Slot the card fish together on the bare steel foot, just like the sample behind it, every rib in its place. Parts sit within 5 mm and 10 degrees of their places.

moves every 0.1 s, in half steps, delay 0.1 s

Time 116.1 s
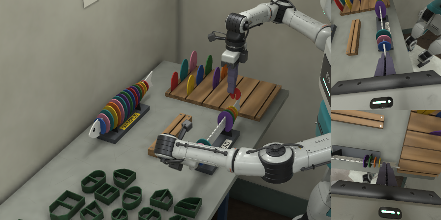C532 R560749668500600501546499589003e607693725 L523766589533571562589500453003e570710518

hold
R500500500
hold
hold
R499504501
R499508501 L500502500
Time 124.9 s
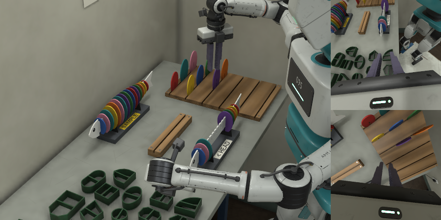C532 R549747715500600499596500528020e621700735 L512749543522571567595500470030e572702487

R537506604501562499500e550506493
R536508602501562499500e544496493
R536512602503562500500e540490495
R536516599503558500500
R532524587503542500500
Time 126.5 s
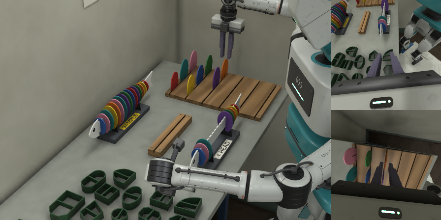C532 R564760758500600500589500454020e634698733 L512749543521571567595500470030e572702487

R499536499
R500528500
R500516500
R500508500
hold
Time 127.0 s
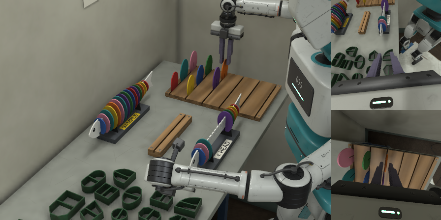C532 R564766758500600500589500454020e635698733 L512749543521571567595500470030e572702487

hold
R500500500500500500480
hold
hold
hold
hold
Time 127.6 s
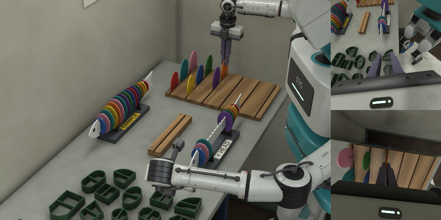C532 R564766758500600500589500454004e635698733 L512749543522571567595500470030e572702487

hold
R500486500
R500468500e499506501
R500446500e497508503
R499426496
R496420473500496500500e491484503 Le501500499
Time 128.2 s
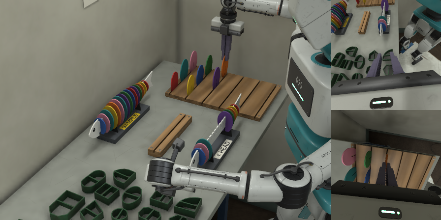C532 R564757758499600500589500454004e634699733 L512749543522571567595500470030e572702487

R489424443500490500500e494470500
R481444412501476499500e496458499
R477464388499464499500e494452497
R477480377497458500500
R476488372497456500500
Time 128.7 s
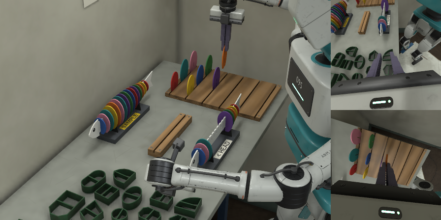C532 R560741739500600501595500469004e633690732 L512749543522571567595500470030e572702487

R474490374497456500500
R474490374497456500500
R474490374497456500500
R474490374499456499500
R473490372499456499500
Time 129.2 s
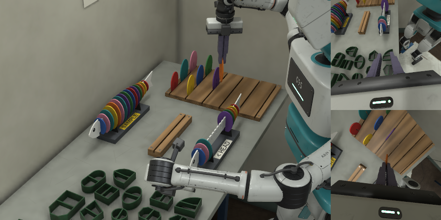C532 R553738701500600501599500516004e612694735 L512749543522571567595500469030e572702487

R473490372497458500500
R474488374497458500500e365524465 Le499500499
R477488374497456500500e365508451
R474488374499456501500e377486441 Le501500499
R474490374497456500500e393464431
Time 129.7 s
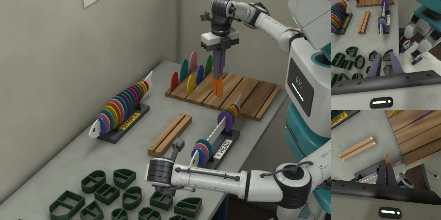C532 R546735665500600500584500555004e575698723 L512749543521571567595500470030e572702487

R474488374497456500500e407446426
R476490375499458501500e423430422
R476492375499458501500e433430412
R476498378497460500500e437454405
R477510394497474500500e447484415
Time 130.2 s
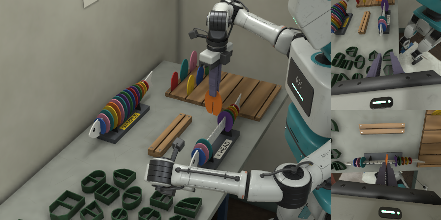C532 R540732631500600501555499584004e552682698 L512749543521571567595500470030e572702487

R481520415496488501500e461500432
R489526449
R495526477497498500500
R497516494
hold
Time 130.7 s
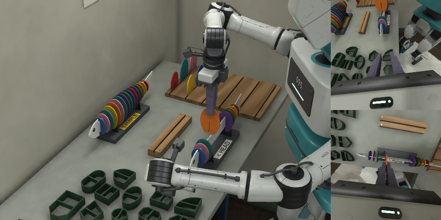C532 R537737615500600500546500589004e546683688 L512749543521571567595500470030e572702487

hold
hold
R499510499
R499520499
R499526499
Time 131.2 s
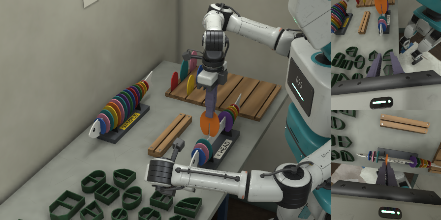C532 R536740615500600500546500589004e546685688 L512749543521571567595500470030e572702487

R500528500
R500530500
R500532500
R500534500
R500534500
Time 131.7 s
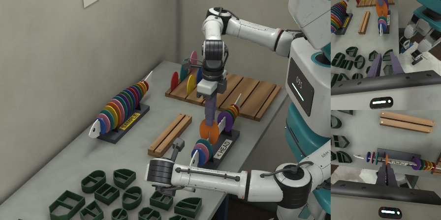C532 R536748615500600500546500589004e546689689 L512749543521571567595500470030e572702487

R500532500
R500532500
R500532500
R499532501
R499528501
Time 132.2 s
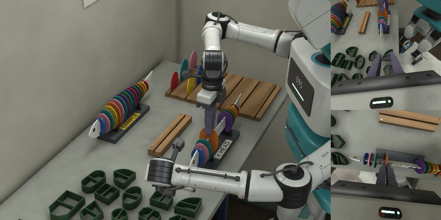C532 R536757615500600500546500589004e545693689 L512749543521571567595500470030e572702487

R500520500
R499510499
hold
hold
R500500500
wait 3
